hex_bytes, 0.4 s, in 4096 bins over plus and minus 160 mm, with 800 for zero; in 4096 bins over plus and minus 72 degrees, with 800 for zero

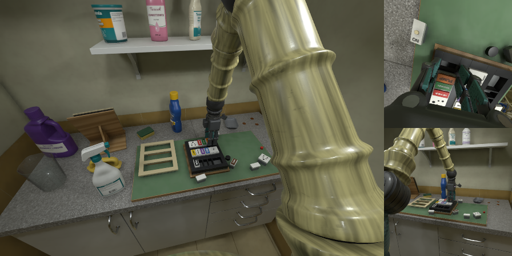R 104 573 640, -2 100 -1, 20 -1 -98, 44. Base. Head -15 38. Camera 657, 0 61 79, 100 0 0

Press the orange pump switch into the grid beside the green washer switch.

8008038F2800800800B2A800800800800800
